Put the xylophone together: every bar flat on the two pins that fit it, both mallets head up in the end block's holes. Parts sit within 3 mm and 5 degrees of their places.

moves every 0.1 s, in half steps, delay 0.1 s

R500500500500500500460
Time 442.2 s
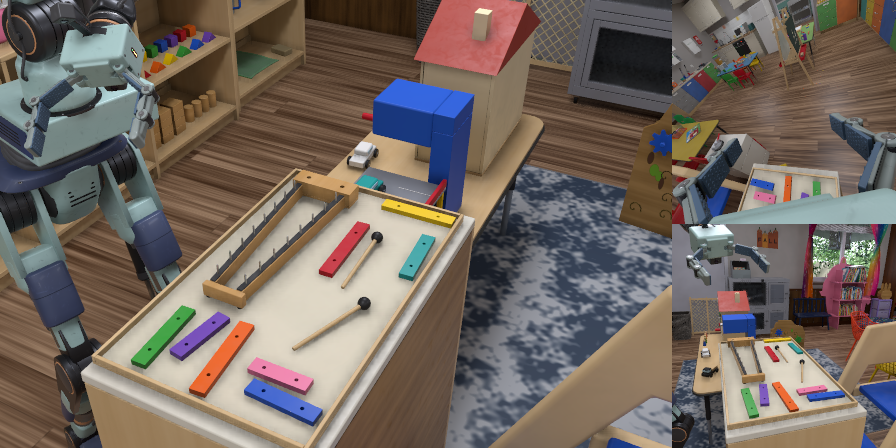C535 R422624469497548413402517513138e375533576

R506504505501500499460
R515508511504500498460
R532518524510500498460
R548530539520502496460
R563538550527502495460
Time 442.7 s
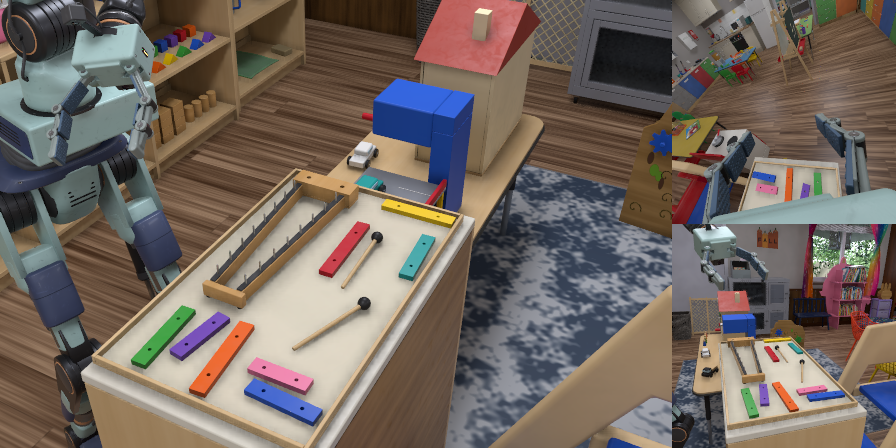C535 R430629476497558418403518516082e377533575

R571542556531502493460
R574544558535502492463
R574546561537502493500
R574546561535502492500
R573546557535502492500
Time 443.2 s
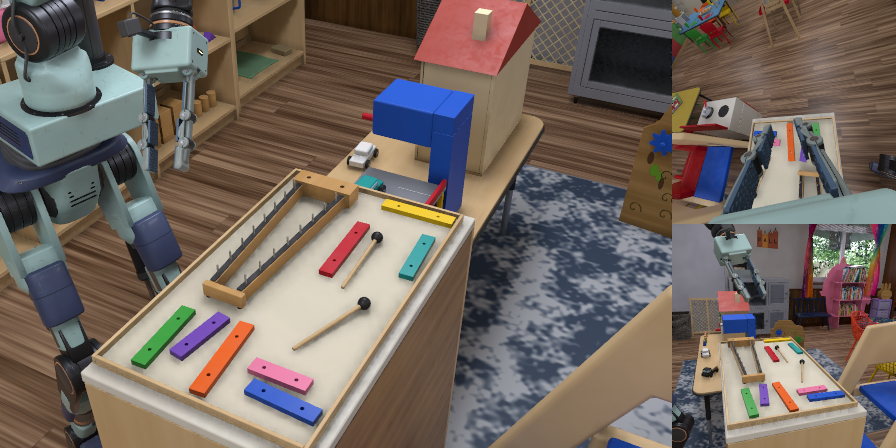C535 R448640491500578438404518523037e387534572

R574546558535502492500
R573548557535504492500
R573548557535504492500
R573548557535502492500
R571548558535502492500
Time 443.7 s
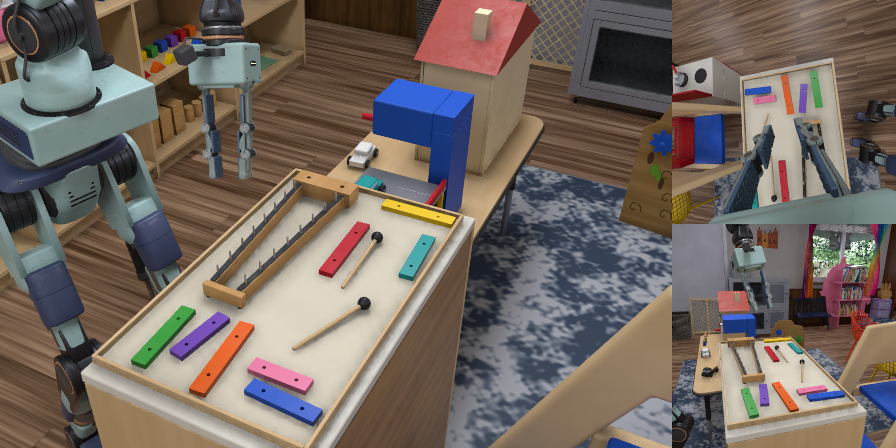C535 R469653507504594467406515532037e401538564

R571550558535502492500
R573550557535502492500
R573550557534502490500
R571554556534502490500
R568556553535502492500
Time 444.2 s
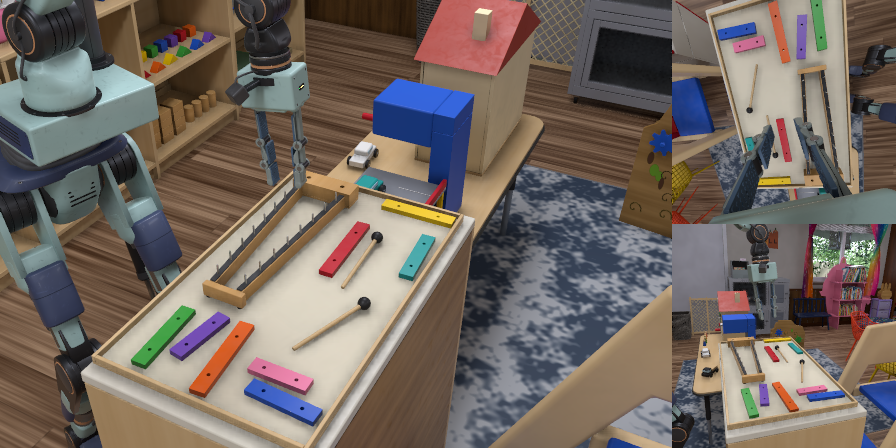C535 R489667524511599498408511538037e414547553

R564560552534504493500
R563566550532504492500
R557574548534502490500
R551582539534502490500
R539586528532504492500
